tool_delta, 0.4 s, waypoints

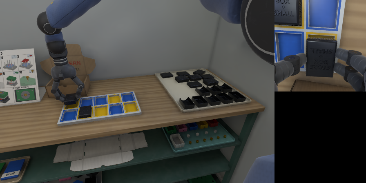R -359 435 732, 1 100 0, -98 1 -20, 51, tips 0 -36 176, 15 37 178, -15 37 178. Base. Camera 498, -1 49 87, 100 2 0

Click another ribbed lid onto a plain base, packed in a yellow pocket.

R500500523499499500485t500525492i500480495m500479495 B500500500
